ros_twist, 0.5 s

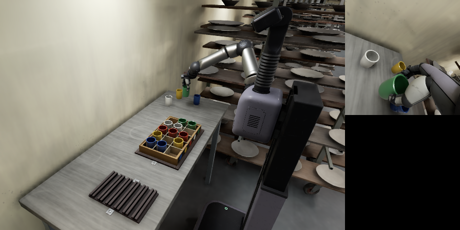R 527 -359 150, 0 -1 -100, 71 -71 0, 41, tips 13 12 104, 20 65 105, 5 66 105, -8 35 47. Base. Camera 37 860 696, 37 -78 -50, -89 -45 4

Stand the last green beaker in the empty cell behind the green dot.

twist: {linear: {x: -0.034, y: 0.231, z: -0.001}, angular: {x: 0.00, y: 0.00, z: 0.00}}
gripper: {position: 0.026}
thumb: {thumb_x: 0.000, thumb_y: 0.000, thumb_z: 0.000}
index: {index_x: 0.000, index_y: 0.000, index_z: 0.000}
middle: {middle_x: 0.000, middle_y: 0.000, middle_z: 0.000}
ring: {ring_x: 0.000, ring_y: 0.000, ring_z: 0.000}
cmd_vel: {linear: {x: 0.000, y: 0.000}, angular: {z: 0.000}}
